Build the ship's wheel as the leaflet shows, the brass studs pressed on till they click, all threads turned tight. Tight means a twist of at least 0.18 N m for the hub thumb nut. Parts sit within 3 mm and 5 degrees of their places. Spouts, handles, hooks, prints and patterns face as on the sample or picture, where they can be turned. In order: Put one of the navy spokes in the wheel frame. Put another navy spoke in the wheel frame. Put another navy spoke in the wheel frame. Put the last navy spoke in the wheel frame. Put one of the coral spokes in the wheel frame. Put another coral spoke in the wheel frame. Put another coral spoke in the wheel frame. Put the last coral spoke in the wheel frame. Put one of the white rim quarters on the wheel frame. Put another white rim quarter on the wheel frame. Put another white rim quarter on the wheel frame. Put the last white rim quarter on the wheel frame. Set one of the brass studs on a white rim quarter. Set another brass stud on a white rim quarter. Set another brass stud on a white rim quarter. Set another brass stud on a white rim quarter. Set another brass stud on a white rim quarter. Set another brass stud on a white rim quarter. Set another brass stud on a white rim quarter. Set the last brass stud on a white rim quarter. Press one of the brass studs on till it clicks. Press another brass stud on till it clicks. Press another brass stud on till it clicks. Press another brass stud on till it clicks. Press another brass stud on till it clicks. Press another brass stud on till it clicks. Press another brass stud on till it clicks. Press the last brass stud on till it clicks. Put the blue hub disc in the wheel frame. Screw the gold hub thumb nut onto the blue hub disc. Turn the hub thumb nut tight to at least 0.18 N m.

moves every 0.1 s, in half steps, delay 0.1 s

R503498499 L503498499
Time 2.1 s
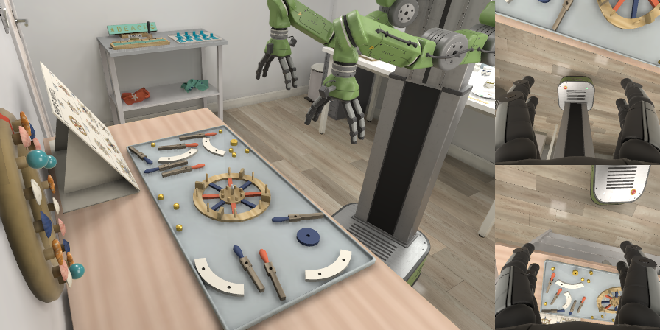C533 R527607561500600500570500428126t518426647i518574647m482574647r482426647e598572575 L560607464500600500430500571126t518574647i518426647m482426647r482574647e631559490

B502500499
B509500495
B519499490
B528499486
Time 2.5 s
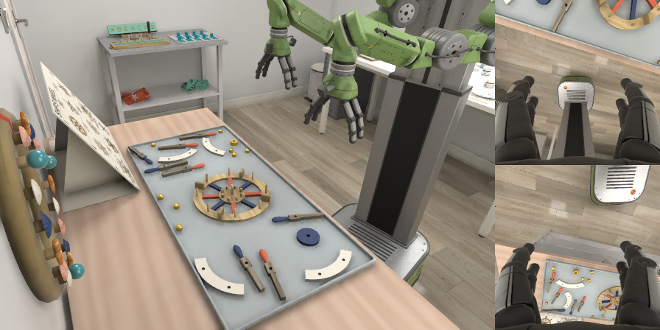C533 R526607561500600500569500427126t518426647i518574647m482574647r482426647e595572574 L557606464500600500431500572126t518574647i518426647m482426647r482574647e628559488

B536498482
B543498478
B549498474
R500500500 L500500500 B553498472
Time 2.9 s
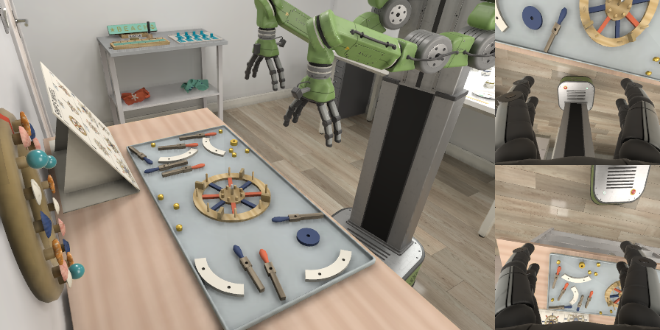C533 R512607557500600500564500423126t518426647i518574647m482574647r482426647e584572566 L538607458500600500436500577126t518574647i518426647m482426647r482574647e611559479

B556497471
B557496471
B556496471
B554497472
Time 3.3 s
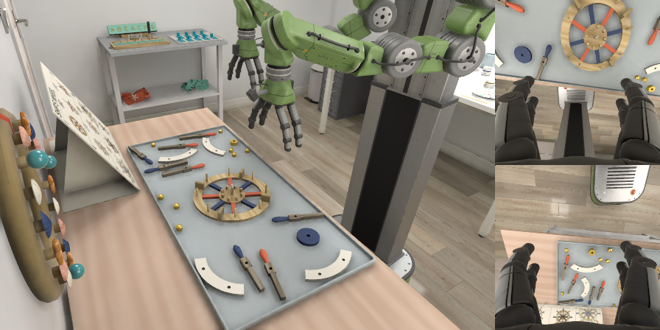C533 R495607554500600500557500418126t518426647i518574647m482574647r482426647e567572557 L512607453500600500442500582126t518574647i518426647m482426647r482574647e586559468

B550498474
B545498477
B538498480
B531499484
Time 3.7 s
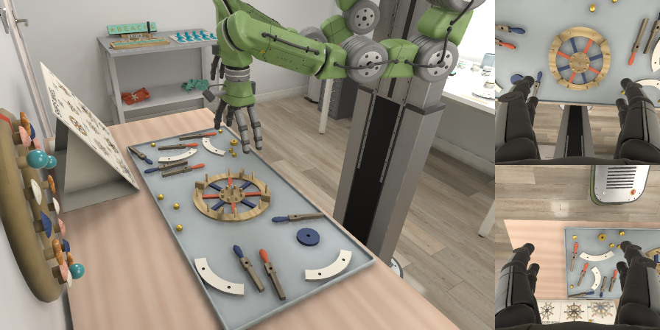C533 R480607552501600500552500414126t518426647i518574647m482574647r482426647e553572551 L490607451500600500448500586126t518574647i518426647m482426647r482574647e566559460

B522499488
B513500493
hold
hold
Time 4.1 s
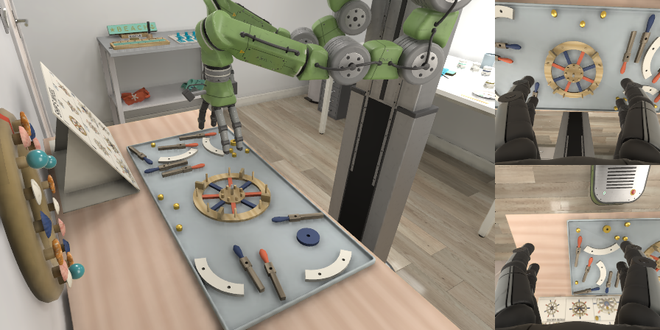C533 R475607552501600500549500413126t518426647i518574647m482574647r482426647e548572548 L483607451500600500450500587126t518574647i518426647m482426647r482574647e559559458

hold
hold
hold
hold
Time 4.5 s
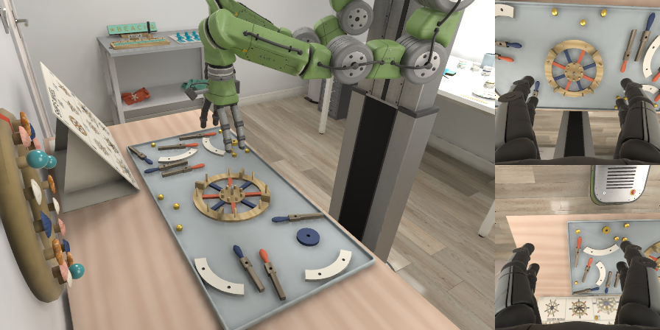C533 R476607552500600500550500413126t518426647i518574647m482574647r482426647e548572549 L484607451500600500450500587126t518574647i518426647m482426647r482574647e559559458

hold
hold
hold
R494498491500506500500t500502500i500499500m500499500r500501500 L501498496500496500500t500498500i500502500m500502500r500498500
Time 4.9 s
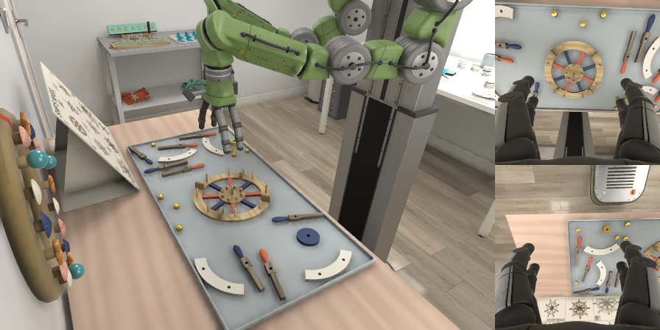C533 R476607552500600500550500413126t518426647i518574647m482574647r482426647e548572549 L483607451500600500450500587126t518574647i518426647m482426647r482574647e559559458

R477500480500516500500t500507500i500493500m500493500r500507500 L494502487500490500500t500493500i500507500m500507500r500493500
R445506459500532500500t500512500i500488500m500488500r500512500e448498495 L483506475500480500500t500488500i500512500m500512500r500488500
R418510439500546500500t500511500i500489500m500489500r500511500e424496488 L475510462500472500500t500489500i500511500m500511500r500489500e487500491
R403508426500556500500t500509499i500490499m500490499r500510499 L469510456500468500500t500491500i500511500m500511500r500489500
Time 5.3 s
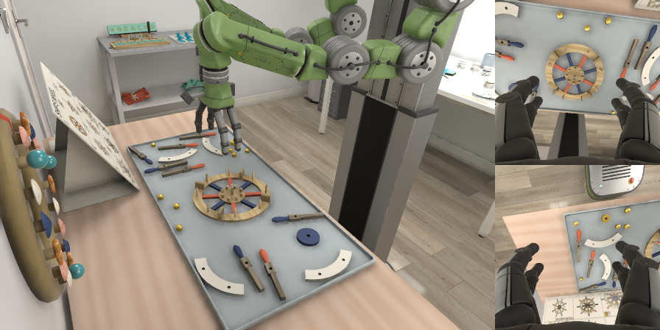C533 R465609545501600500530500405109t518438647i518562647m482562647r482438647e537572547 L480608446500600500439500580109t518562647i518438647m482438647r482563647e555559456

R399506424501560503500t500506500i500489500m500489500r500511500e408484476 L468510455500466500500t500494500i500511500m500511500r500489500
R399506424499560504500t500504500i500489500m500489500r500511500 L468508455499464502500t500496500i500511500m500511500r500489500
R402508423499560504500t500505500i500488500m500488500r500512500 L472508455499464502500t500495500i500511500m500511500r500489500
R402508423499560504500t500507500i500489500m500489500r500511500e401488461 L473508454501464503500t500493500i500511500m500511500r500489500e480494487
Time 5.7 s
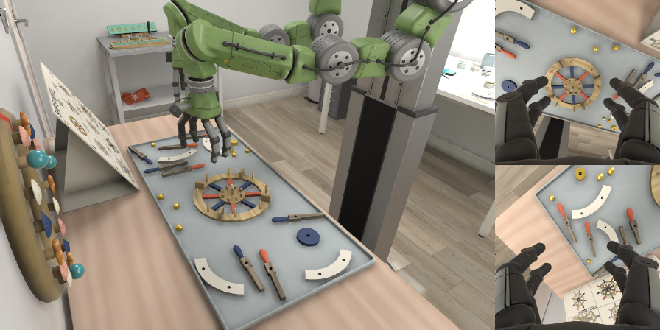C533 R444611529501600501488501401089t518445647i518550647m482550647r482450647e517569541 L473611437501600500421501561089t518555647i518450647m482450647r482550647e548557451

R400506422498560503500t500508500i500489500m500489500r500511500 L470508454501466503500t500492500i500511500m500511500r500489500
R400508422498560503500t500509500i500488500m500488500r500512500 L470510454500466500500t500491500i500512500m500512500r500488500
R401506425499560504500t500509500i500488500m500488500r500512500 L469508456500466500500t500491500i500512500m500512500r500488500
R413506436499552504500t500509500i500488500m500488500r500512500 L476508460499468502500t500491500i500512500m500512500r500488500
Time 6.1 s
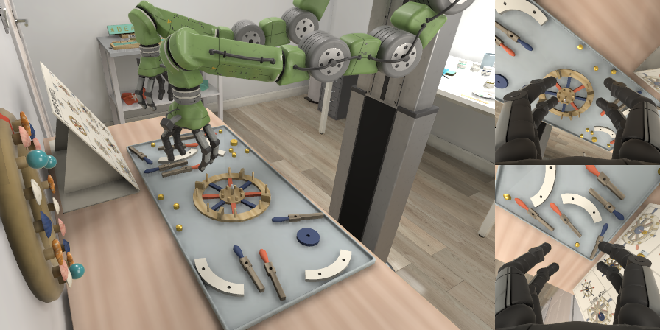C533 R423613513502600501447502415064t518456647i518536647m482536647r482464647e496562532 L466613427501600500408501540065t518545647i518464647m482464647r482536647e541553446

R430504447499544504500t500509500i500488500m500488500r500512500 L480506468499474502500t500492500i500512500m500512500r500488500
R458500465498528503500t500511500i500489500m500489500r500511500 L492502480499484502500t500489500i500512500m500512500r500488500
R480496482497516505500t500512500i500494500m500494500r500506500 L499498490499492502500t500488500i500506500m500506500r500494500
R496498495t500512500i500496500m500496500r500504500 L504498498t500488500i500505500m500505500r500495500
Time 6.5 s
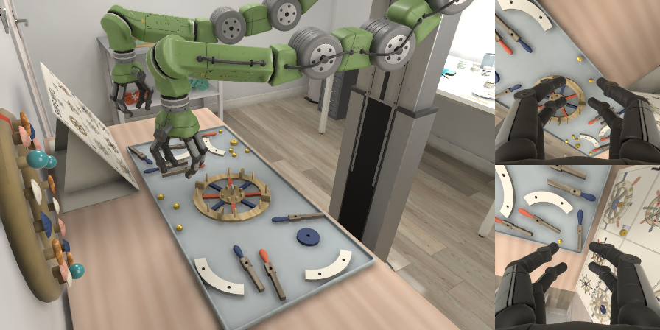C533 R411614505501600500430501429039t518469647i518523647m482523647r482477647e486553527 L462614422500600500404500527039t518532647i518477647m482477647r482523647e537551443

Rt500505499i500492498m500492498r500508498 Lt500494499i500502499m500502499r500498499
Rt500518494i500472488m500472488r500528488 Lt500488496i500520493m500520493r500480493
Rt500504500i500501500m500501500r500499500 Lt500497500i500501500m500501500r500499500
Rt500510498i500491497m500491497r500509497 Lt500497501
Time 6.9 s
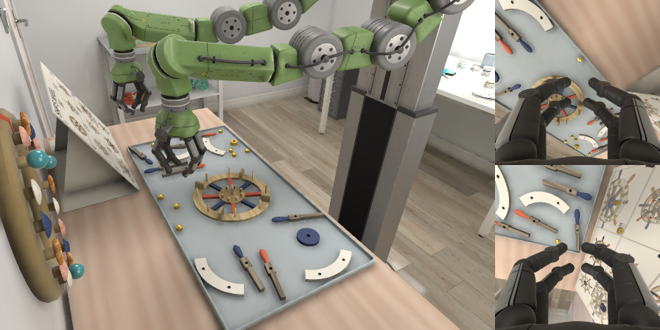C533 R411614505500600500429500429007t518484644i518507641m482507642r482493642e486554527 L462614422500600500404500527016t518520645i518488644m482488644r482512644e537551443

Rt500495503i500515505m500514505r500486505
R507496500 L507496500
R509494501
hold
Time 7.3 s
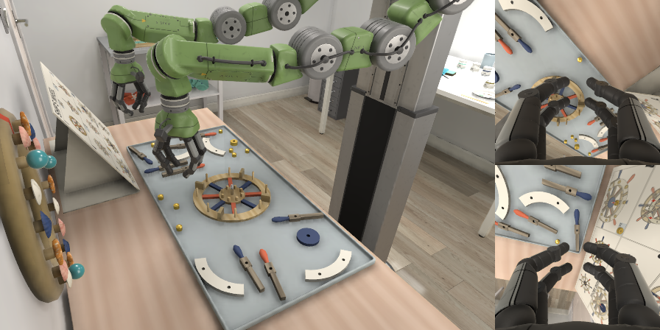C533 R412614505500600500429500429024t518479647i518520646m482520646r482480646e486554527 L462614422500600500404500527025t518521647i518480647m482480647r482520647e537551443

Rt500499500
hold
hold
R504500501 L506502499
R504510501e495496497 L506512499e497516498
